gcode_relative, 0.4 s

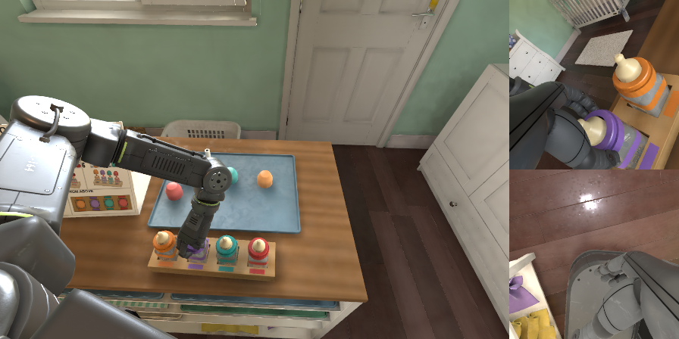R 181 -242 505, 47 69 -56, -40 -40 -83, 81, tips 13 -10 103, 18 89 104, 3 90 105, -11 90 102, -24 88 86. L 336 281 867, 0 0 -100, 99 -16 0, 47, tips 16 -9 104, 20 -69 105, 5 -68 105, -8 -36 47, -18 -35 43. Base. Head 22 48. Camera 125 30 1469, 62 25 -74, 38 -93 0

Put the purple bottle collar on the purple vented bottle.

T2 G91 G1 X-0.3 Y1.1 Z1.6 A0.1 B0.0 C22.5 S49.0
T2 M100 (thumb) 0.3 27.0 5.0
T2 M100 (index) 2.0 -16.0 1.9
T2 M100 (middle) 0.1 -13.0 2.6
